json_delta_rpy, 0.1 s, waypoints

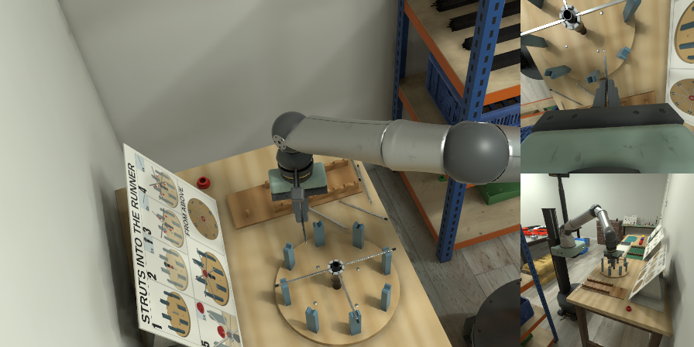R 604 -209 120, 4 17 -98, 98 -18 1, 3. Base. Camera 782 581 1313, -8 -61 -79, -96 27 -11

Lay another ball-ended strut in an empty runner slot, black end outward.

{"arm": {"position": {"x": -11.5, "y": 21.0, "z": -0.6}, "rotation": {"roll": 0.0, "pitch": 0.2, "yaw": 3.9}, "grip": 0.00}, "base": {"forward": 0.0, "left": 0.5, "turn_left": 0.0}}
